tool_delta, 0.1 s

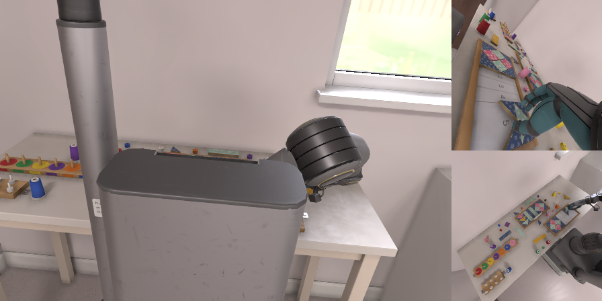R 205 519 726, -13 98 15, -66 -20 72, 29, tips 13 18 105, 20 60 106, 5 60 106. Base. Camera 567, 3 46 89, 100 -7 0

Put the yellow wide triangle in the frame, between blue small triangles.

R497502493500500498501t500498500i500502500m500502500 B500500500
